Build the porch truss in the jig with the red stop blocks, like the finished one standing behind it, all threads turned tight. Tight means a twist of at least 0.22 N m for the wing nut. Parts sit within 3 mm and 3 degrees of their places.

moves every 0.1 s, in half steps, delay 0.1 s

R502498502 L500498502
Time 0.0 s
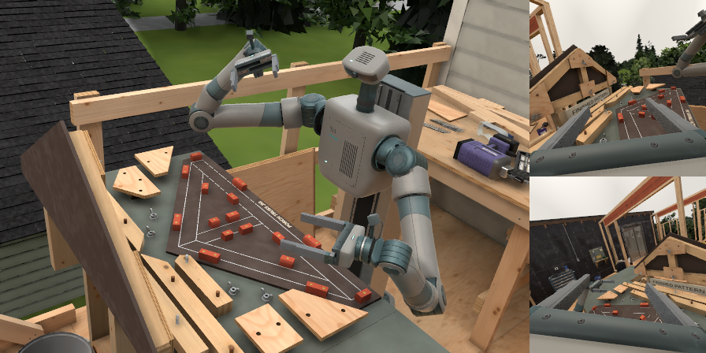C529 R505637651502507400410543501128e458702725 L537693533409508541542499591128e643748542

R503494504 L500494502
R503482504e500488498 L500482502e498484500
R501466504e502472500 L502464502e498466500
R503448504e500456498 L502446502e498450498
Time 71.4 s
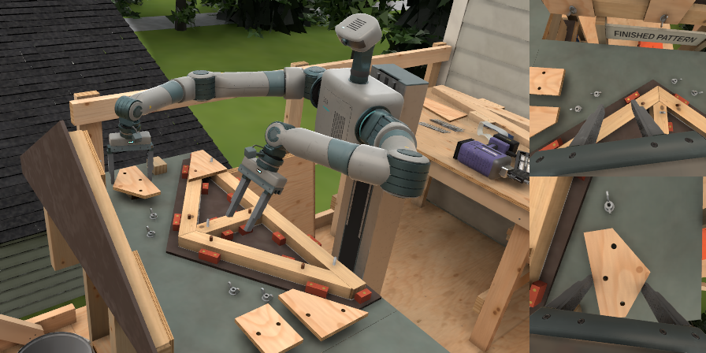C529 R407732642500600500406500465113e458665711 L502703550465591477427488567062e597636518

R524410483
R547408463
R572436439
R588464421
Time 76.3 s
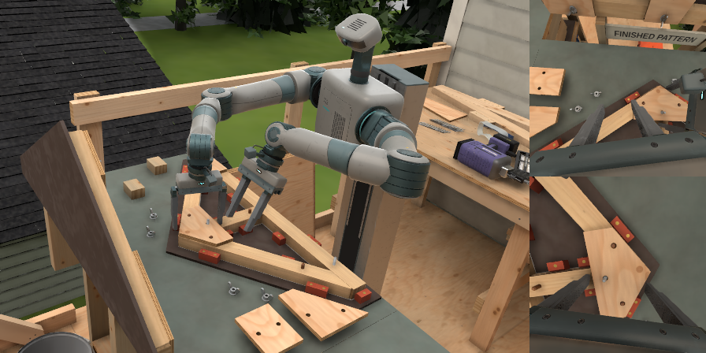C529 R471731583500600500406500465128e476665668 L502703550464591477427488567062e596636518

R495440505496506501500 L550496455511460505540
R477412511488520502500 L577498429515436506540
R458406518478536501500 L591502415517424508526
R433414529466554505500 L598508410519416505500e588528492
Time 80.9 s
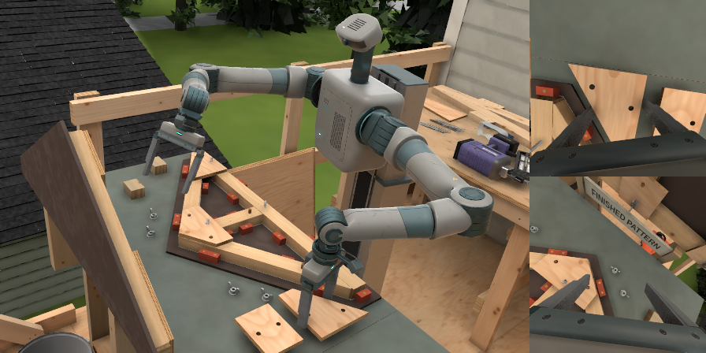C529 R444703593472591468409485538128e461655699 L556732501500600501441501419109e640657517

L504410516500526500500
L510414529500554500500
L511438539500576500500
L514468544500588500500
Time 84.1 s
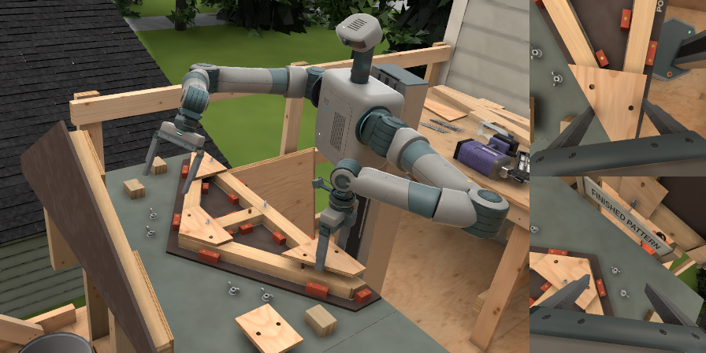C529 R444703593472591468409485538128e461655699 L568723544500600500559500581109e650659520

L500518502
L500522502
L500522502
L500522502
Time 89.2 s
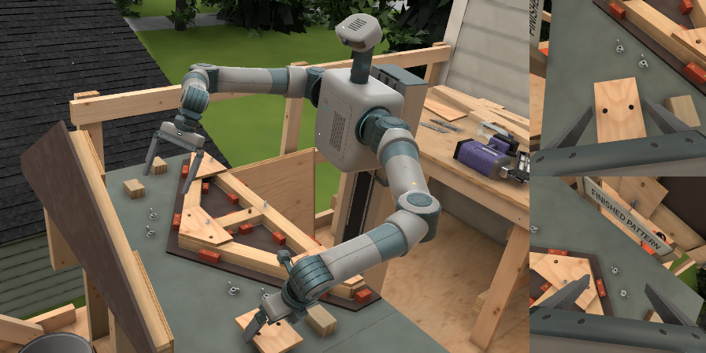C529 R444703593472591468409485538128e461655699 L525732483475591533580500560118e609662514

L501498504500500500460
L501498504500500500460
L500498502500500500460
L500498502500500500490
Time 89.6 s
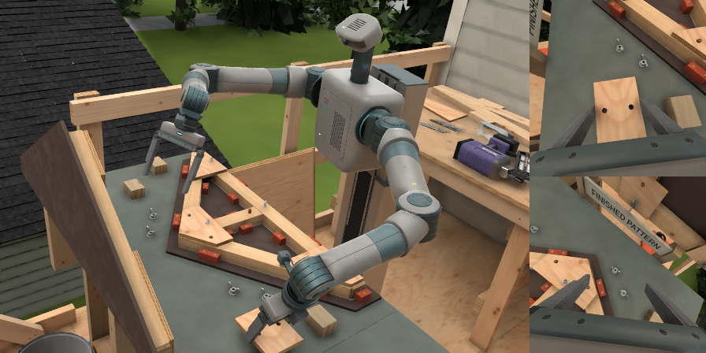C529 R444703593472591468409485538128e461655699 L525732483475591533580500560101e609662514

L500498502500500500490
L501498504500500500490
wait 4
L503464504
L501432510
L497408537
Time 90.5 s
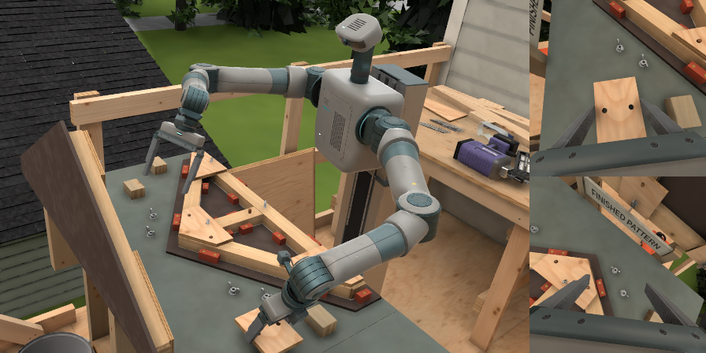C529 R444703593472591468409485538128e461655699 L525729483475591533580500560102e609660514

L496410571e535466501
L495436606
L494466628
L493488640
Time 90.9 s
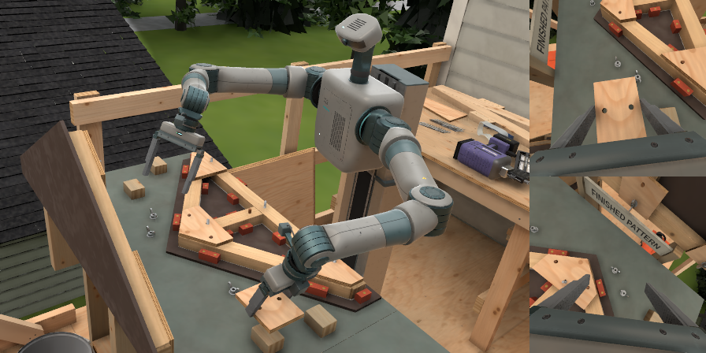C529 R444703593472591468409485538128e461655699 L524717492475591532580500561102e615656514

L492496645
L490498645
L490498647
L490496645e498498500
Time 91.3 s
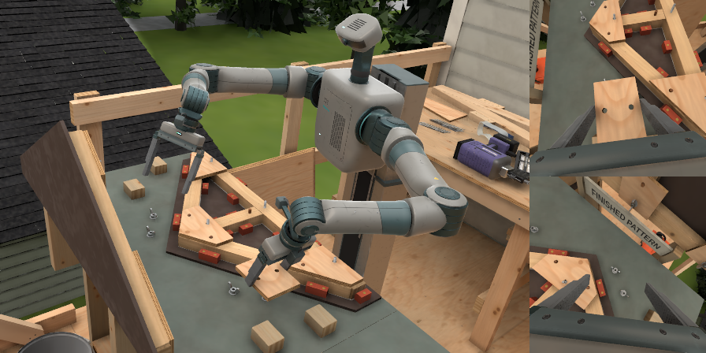C529 R444703593472591468409485538128e461655699 L523716519475591532580500561102e624657515

L492496645e490494499
L492498645e480494499
L492498645e469494498
L490498647e463494497
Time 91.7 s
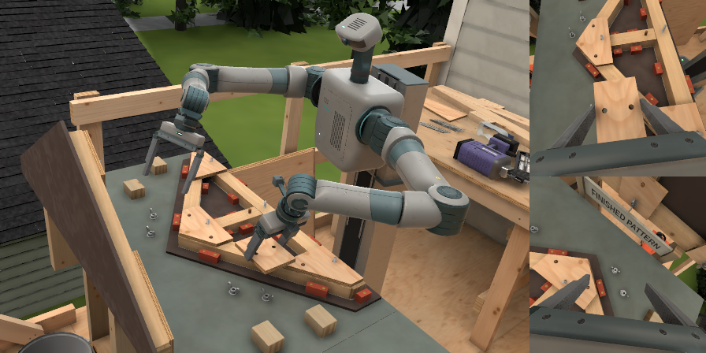C529 R444703593472591468409485538128e461654699 L521716541475591532580500561102e623656515

L490498647e449490499
L490498645
L492498643500502500500
L492496643
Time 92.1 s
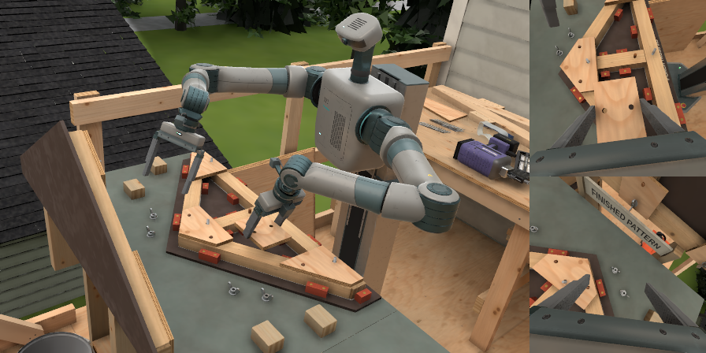C529 R444703593472591468409485538128e461655699 L519716569475591533579500561102e613654514

L492496645
L492498645e393484513
L489498641e384478520
L492504628
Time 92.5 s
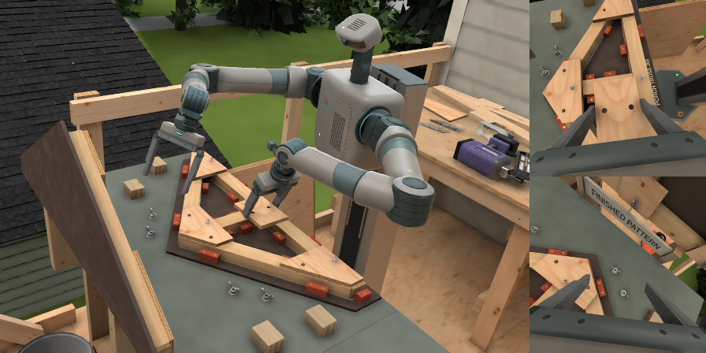C529 R444703593472591468409485538128e461655699 L517716593475591532580500560102e595650516

L495512610
L499524577
L500528544
L501522520
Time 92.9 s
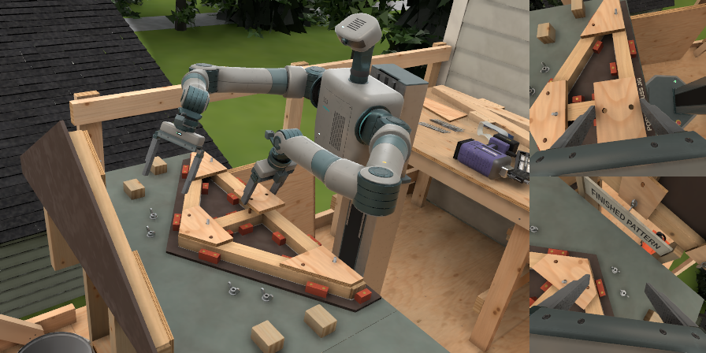C529 R444703593472591468409485538128e461655699 L516718610475591532580500560102e582650519

hold
hold
hold
hold
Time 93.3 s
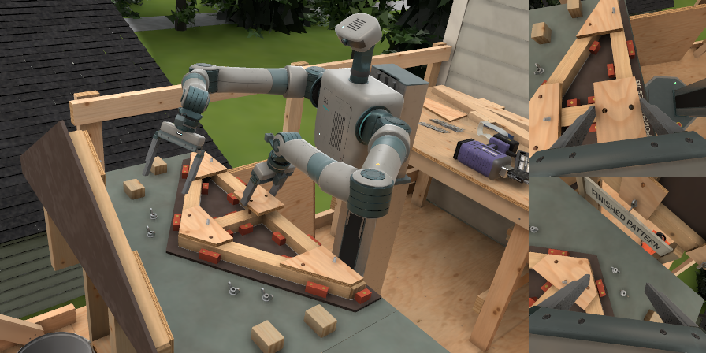C529 R444703593472591468409485538128e461655699 L516721612475591533580500560102e580652520

L500506502500498500500
L500514502
L500522502
L500522502
L500522502
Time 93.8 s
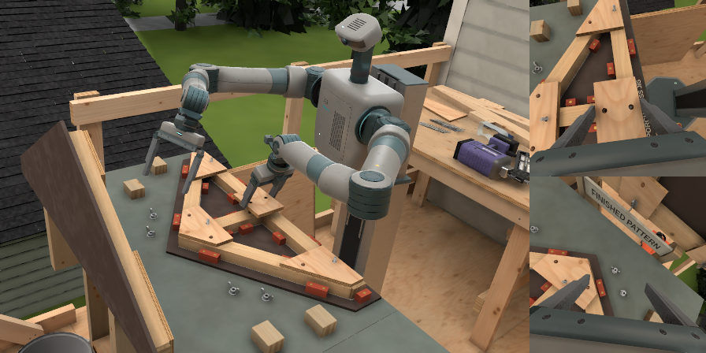C529 R444703593472591468409485538128e461655699 L516724612475591533579500561102e579654520

L501522504e498514498
L501524504e498514498
L503522504e496512501
L502514502e498508500
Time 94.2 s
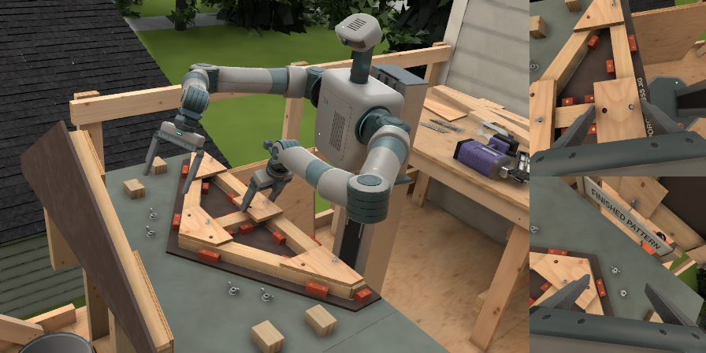C529 R444703593472591468409485538128e461655699 L516728612475591533579500561102e579657520

hold
L500500502
hold
L500500502500500500500
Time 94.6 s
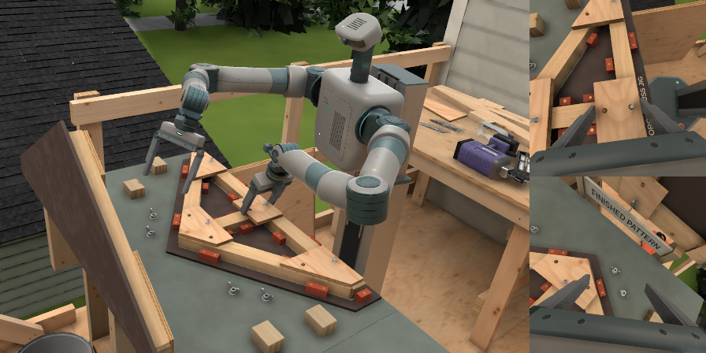C529 R444703593472591468409485538128e461654699 L516730612475591533580500561102e579657520

L500500502500500500514
hold
hold
hold
hold
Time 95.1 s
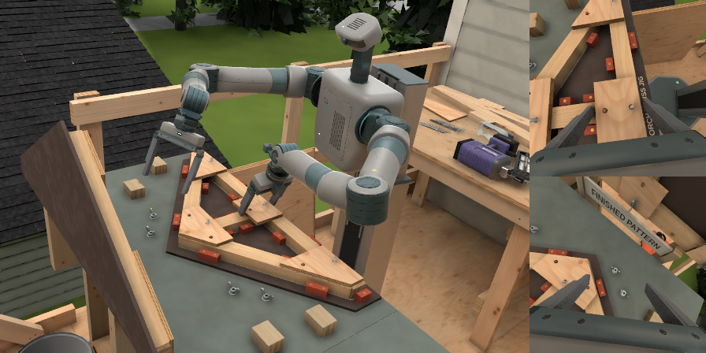C529 R444703593472591468409485538128e461654699 L516730612475591533579500561116e579657520

hold
L501466504
L500432502500498500500
L501398494498494502500e516438500
L503386479496486503460e532430496
L502398443493466507460e559440490
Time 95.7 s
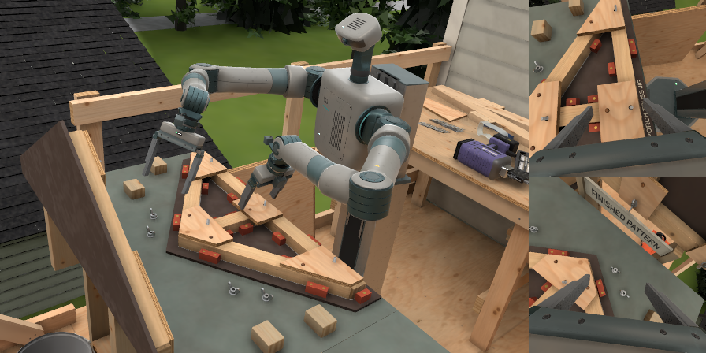C529 R444703593472591468409485538128e461655699 L516718611474591532578501562115e582648520

L503424405489446510460e581460485
L505452376483432510482e583476484
L507468360481424507500e571486488
L510480355482422500500e557492492
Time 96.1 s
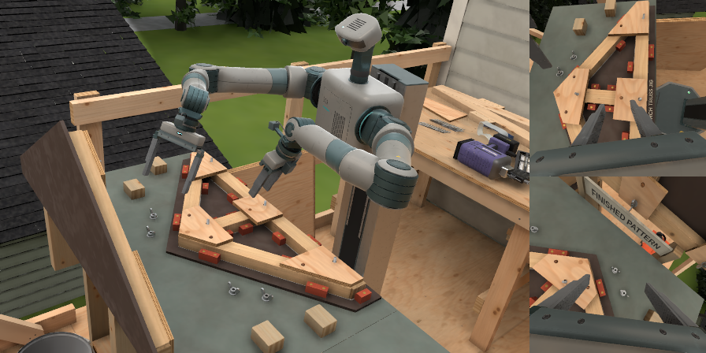C529 R444703593472591468409485538128e461655699 L516706594461591515554509583058e596642517

L512486355483420496500e546492494
L516494356486420490500e530492498
L520498356492420485500
L521504358499422480500
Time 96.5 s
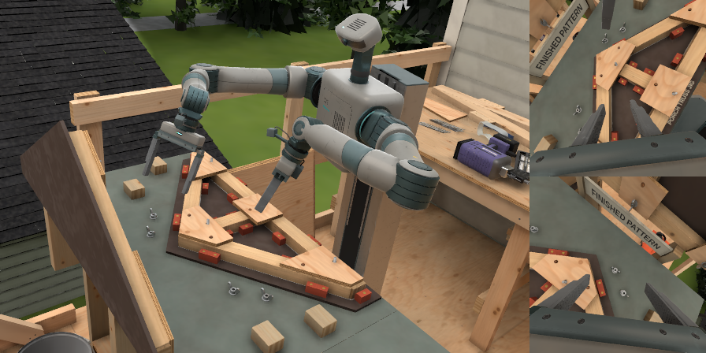C529 R444703593472591468409485538128e461655699 L518703569463592489511516598058e604641516

L523508361505422477500
L524514365513422474500
L524518369519424475500e512514496
L523526376527424478500e518518496
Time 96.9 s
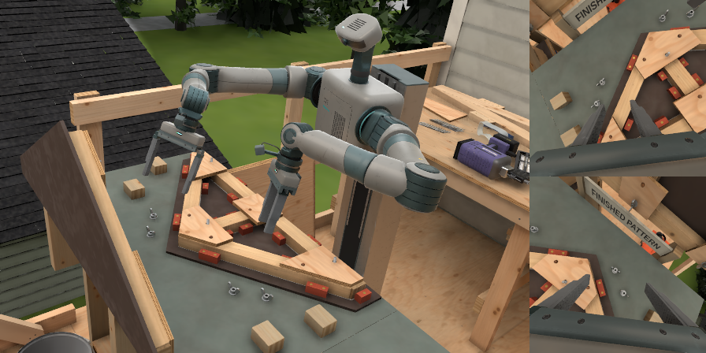C529 R444703593472591468409485538128e461655699 L522705544484597481467512594058e608643516

L522536384532428481500e514522496
L517562405529440488500e512526496
L510586430523456493500e501536496
L507600461512474496500e499536496
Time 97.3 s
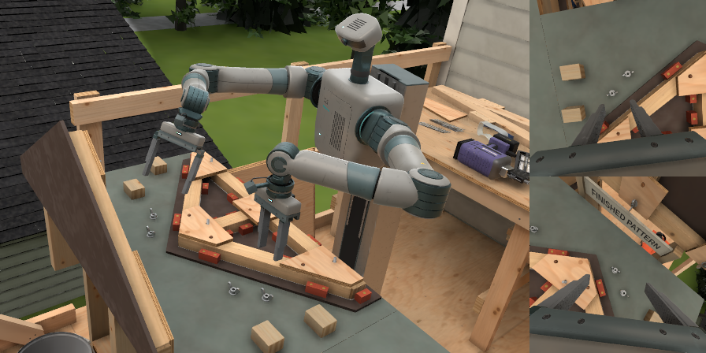C529 R444703593472591468409485538128e461655699 L525713525499600496433502574058e610648515

L504596483
L502578498
L500554502
L501530504
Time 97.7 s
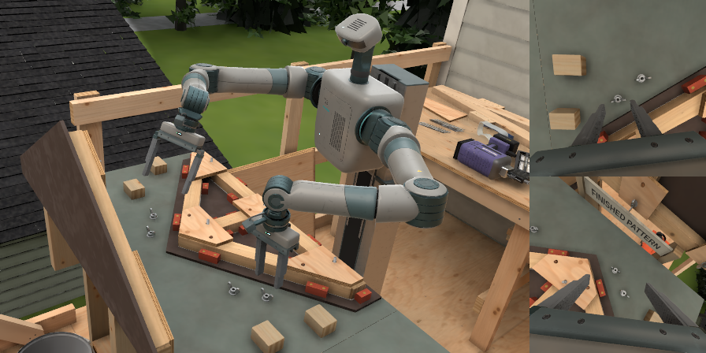C529 R444703593472591468409485538128e461655699 L526729521500600500427500568058e610653514

hold
hold
hold
hold
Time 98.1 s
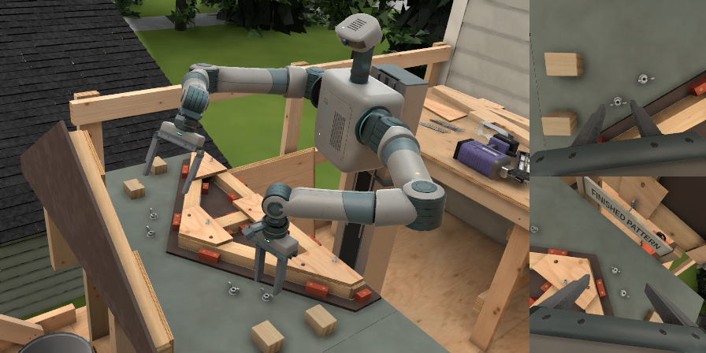C529 R444703593472591468409485538128e461655699 L526732521500600500427500569058e610654514

L503518504
L503540504
L503552504
L500546502
L500528502500500500500
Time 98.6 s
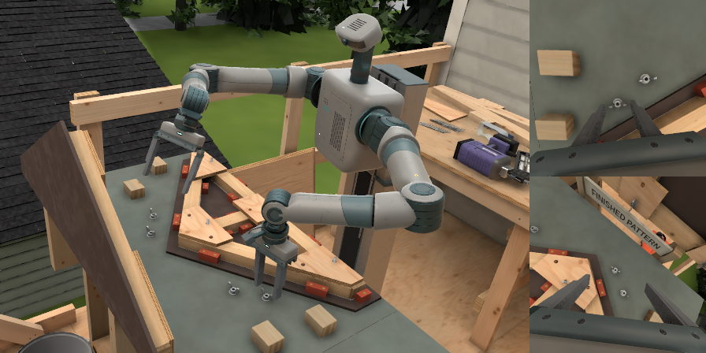C529 R444703593472591468409485538128e461655699 L526739521500600500427500569058e609656514

hold
hold
L500496502500500500460
L500496502500500500460
